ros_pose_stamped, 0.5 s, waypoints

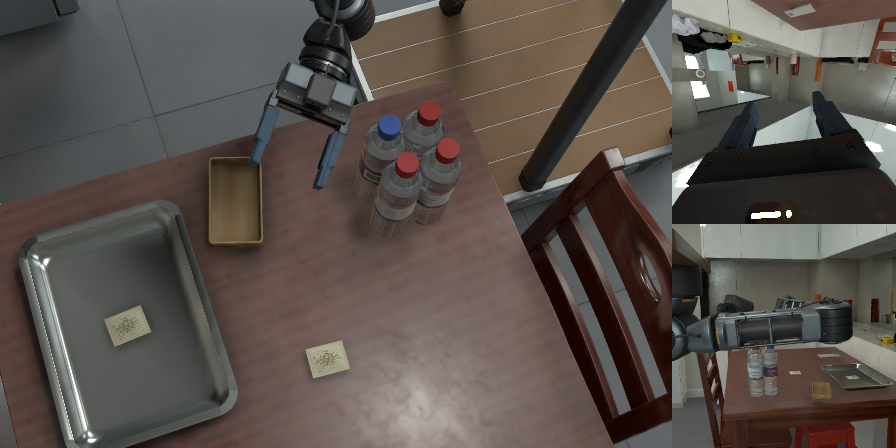R 780 454 1096, 60 77 -22, -80 55 -24, 76. Camera 970 926 2198, -19 -32 -93, -94 33 7
pose: {position: {x: 0.7802, y: 0.4544, z: 1.0959}, orientation: {x: -0.428, y: 0.654, z: 0.203, w: 0.590}}
gripper: {position: 0.0760}

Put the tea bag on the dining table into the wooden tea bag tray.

pose: {position: {x: 0.7950, y: 0.4842, z: 1.0955}, orientation: {x: -0.527, y: 0.416, z: 0.143, w: 0.727}}
